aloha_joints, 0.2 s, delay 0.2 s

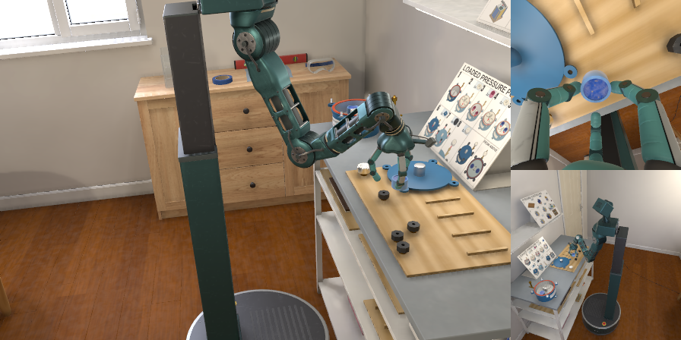R joints 38 18 115 39 -111 133, 421 -185 80, 0 -1 -100, -86 -50 0, 57, tips 0 -33 152, 28 16 154, -39 22 153. Torso joints 696. Base. Camera -83 -1428 782, 8 89 -45, 99 -13 -8
[0.665, 0.321, 2.002, 0.686, -1.929, 2.328, 0.38, 0.000, -0.033, 0.152, 0.028, 0.016, 0.154, -0.039, 0.022, 0.153, 0.696, 0.000, 0.000, 0.000]

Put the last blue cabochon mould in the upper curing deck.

[0.466, 0.262, 2.076, 0.720, -1.965, 2.307, 0.28, 0.000, -0.030, 0.152, 0.025, 0.014, 0.153, -0.039, 0.022, 0.153, 0.696, 0.000, 0.000, 0.000]
